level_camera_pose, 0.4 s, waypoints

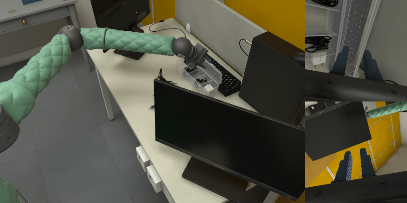R -138 706 166, 40 -3 92, -91 -11 39, 17. L 223 820 1045, 62 71 34, 62 -70 35, 30. Camera 951, -4 72 69, 100 5 0
R465677291540497592409489539017 L556705511562571534562430535030

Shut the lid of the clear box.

R465677291540498592409488539017 L555705511560573533563431535027
